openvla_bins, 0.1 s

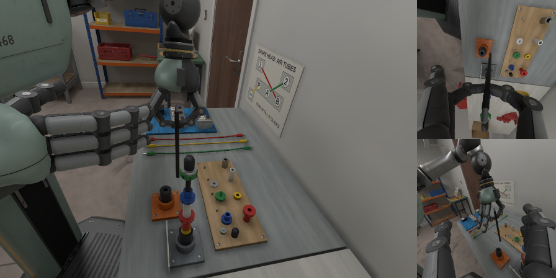R -152 -42 271, 38 -43 82, 90 39 -21, 126, tips 0 -75 145, 23 74 147, 0 74 147, -23 74 147. L -73 -26 461, -9 92 38, 96 -2 27, 4, tips 0 13 129, 23 -84 143, 0 -9 131, -23 -84 143. Base. Camera 503, 9 -82 -56

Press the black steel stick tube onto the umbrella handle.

128 128 128 128 128 128 255 128 128 128 128 128 128 128 128 128 128 128 128 123 132 125 127 130 130 0 128 128 128 128 128 128 128 128 128 128 128 128 128 128 128
